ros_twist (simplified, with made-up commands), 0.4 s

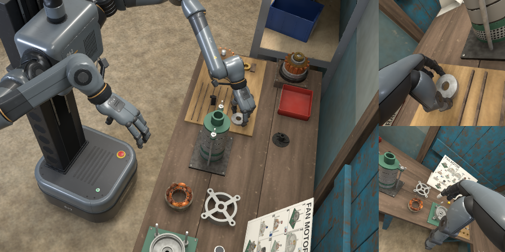R 478 -289 1184, 0 0 -100, 100 0 0, 96, tips 17 -13 122, 29 106 123, 6 107 125, -18 107 121. L 709 180 829, 0 1 -100, -86 52 0, 33, tips 16 -13 123, 27 -82 125, 6 -44 67, -13 -41 59. Base. Camera 877 -877 2143, -20 56 -80, 91 41 5

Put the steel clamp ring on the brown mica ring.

right_twist: {linear: {x: 0.000, y: 0.000, z: 0.000}, angular: {x: 0.00, y: 0.00, z: 0.00}}
right_gripper: {position: 0.096}
right_thumb: {thumb_x: 0.000, thumb_y: 0.000, thumb_z: 0.000}
right_index: {index_x: 0.000, index_y: 0.000, index_z: 0.000}
right_middle: {middle_x: 0.000, middle_y: 0.000, middle_z: 0.000}
right_ring: {ring_x: 0.000, ring_y: 0.000, ring_z: 0.000}
left_twist: {linear: {x: -0.033, y: 0.045, z: 0.172}, angular: {x: 0.00, y: 0.00, z: 0.00}}
left_gripper: {position: 0.018}
left_thumb: {thumb_x: 0.002, thumb_y: 0.000, thumb_z: 0.001}
left_index: {index_x: 0.000, index_y: 0.003, index_z: 0.000}
left_middle: {middle_x: 0.000, middle_y: -0.003, middle_z: -0.005}
left_ring: {ring_x: 0.000, ring_y: -0.002, ring_z: -0.002}
cmd_vel: {linear: {x: 0.000, y: 0.000}, angular: {z: 0.000}}
